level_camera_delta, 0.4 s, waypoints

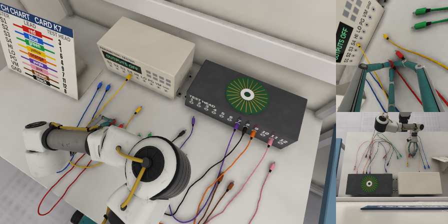R -239 710 305, 33 68 66, -30 73 -61, 10, tips 0 -10 199, 11 5 199, -12 5 199. Base. Camera 724, 0 89 45, 100 0 0

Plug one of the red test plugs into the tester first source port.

R500469500500500500490t500507498i490496496m510496497 B500500500
